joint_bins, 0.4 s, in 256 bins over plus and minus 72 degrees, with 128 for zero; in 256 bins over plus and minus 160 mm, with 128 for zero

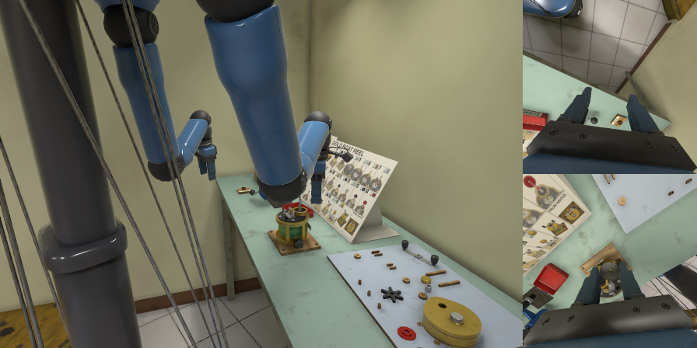R joints -29 22 86 0 -109 -102, 504 22 174, 0 0 -100, -75 -66 0, 35. L joints 43 7 105 0 -104 -45, 390 504 163, 11 10 -99, 2 99 10, 64. Torso joints 787. Base. Camera -166 -581 527, 58 76 -30, 79 -61 -3

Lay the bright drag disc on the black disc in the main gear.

118 136 118 128 130 128 82 128 128 128 128 128 128 174 128 128 128 128
